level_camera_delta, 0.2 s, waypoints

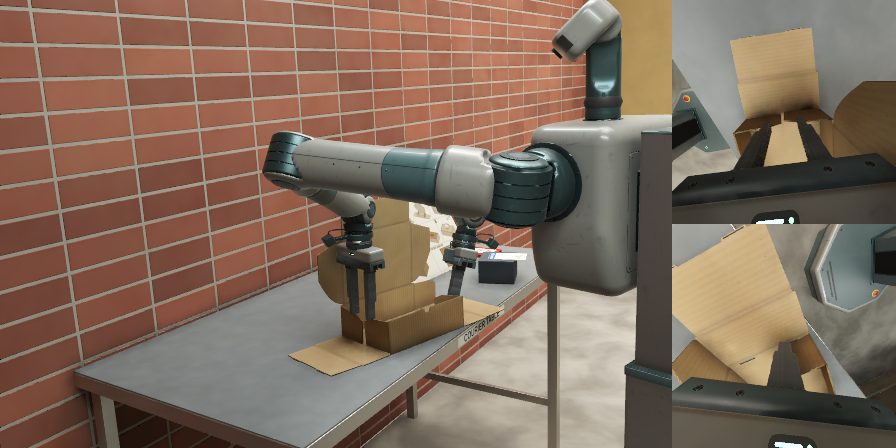R 269 591 1703, -26 94 -21, 12 -18 -98, 0. L 31 536 1567, -1 100 1, -62 -1 78, 48. Base. Camera 624, -1 20 98, 100 6 0

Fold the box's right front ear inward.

R470503464500500501500 L501518500499501498502 B500500500
